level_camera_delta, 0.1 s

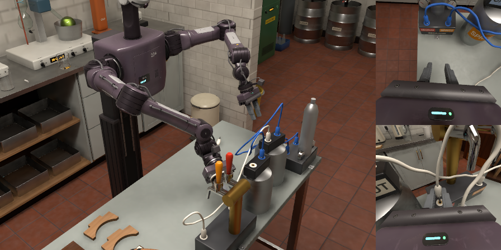R 136 919 1023, 42 40 -81, -89 1 -45, 16. L 293 882 1503, 34 88 -33, -69 0 -72, 32. Base. Camera 1041, -1 52 85, 100 2 0

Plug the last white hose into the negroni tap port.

R499505500500500500484 L500500500
